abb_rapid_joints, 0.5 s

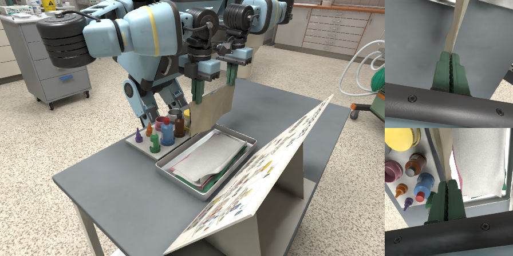R joints 101 67 -73 132 86 -97 -26, 378 -289 180, 1 -2 -100, 100 0 1, 2. L joints 116 -2 -90 96 89 -90 7, 383 -98 181, 0 0 -100, -100 1 0, 2. Torso joints 411. Base. Camera 741 -787 472, -51 67 -54, 79 62 3
T_ROB_R: MoveAbsJ [100.6,66.8,-73.5,132.0,86.0,-96.7,-25.7], vmax, fine, tool0;
T_ROB_R: g_MoveTo 2.1;
T_ROB_L: MoveAbsJ [115.7,-2.1,-90.3,95.7,89.4,-90.0,7.0], vmax, fine, tool0;
T_ROB_L: g_MoveTo 2.2;
Set_torso [411.4];
Set_base [0.0,0.0,0.0];

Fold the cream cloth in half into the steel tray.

T_ROB_R: MoveAbsJ [100.7,66.7,-73.5,131.9,86.0,-96.8,-25.7], vmax, fine, tool0;
T_ROB_R: g_MoveTo 1.4;
T_ROB_L: g_MoveTo 0.5;
Set_base [-0.9,-73.8,0.0];
